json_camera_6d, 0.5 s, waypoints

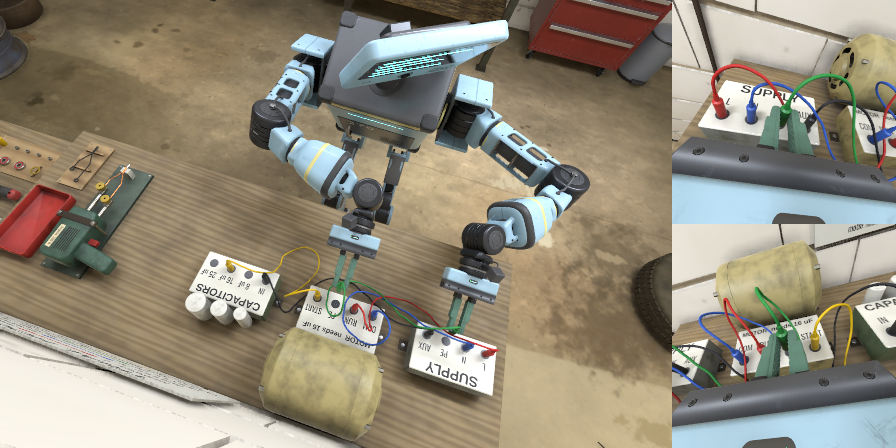R 11 133 776, -30 95 -7, -95 -29 10, 12. L 266 229 769, -32 94 -7, -94 -32 10, 12. Base. Camera 1777, 7 -47 -88
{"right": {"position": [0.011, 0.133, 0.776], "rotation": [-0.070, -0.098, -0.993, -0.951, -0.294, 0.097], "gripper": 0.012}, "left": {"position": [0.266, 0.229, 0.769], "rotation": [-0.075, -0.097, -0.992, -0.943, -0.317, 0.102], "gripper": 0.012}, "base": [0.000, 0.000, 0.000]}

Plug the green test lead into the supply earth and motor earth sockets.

{"right": {"position": [0.004, 0.163, 0.791], "rotation": [-0.074, -0.107, -0.991, -0.948, -0.302, 0.104], "gripper": 0.000}, "left": {"position": [0.263, 0.244, 0.767], "rotation": [-0.068, -0.102, -0.992, -0.947, -0.307, 0.096], "gripper": 0.000}, "base": [0.000, 0.000, 0.000]}
